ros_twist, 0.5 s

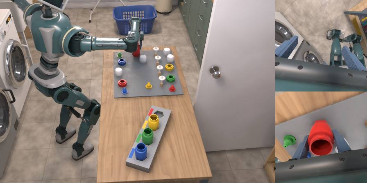R 519 -238 876, 0 -1 -100, 69 -73 0, 57. L 286 366 1077, 1 0 -100, 0 -100 0, 110. Base. Camera -681 -1454 2017, 52 52 -68, 71 -71 0

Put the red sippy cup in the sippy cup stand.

right_twist: {linear: {x: -0.010, y: -0.019, z: 0.116}, angular: {x: 0.00, y: 0.00, z: -0.03}}
right_gripper: {position: 0.051}
left_twist: {linear: {x: 0.000, y: 0.000, z: 0.000}, angular: {x: 0.00, y: 0.00, z: 0.00}}
left_gripper: {position: 0.110}
cmd_vel: {linear: {x: 0.000, y: 0.000}, angular: {z: 0.000}}
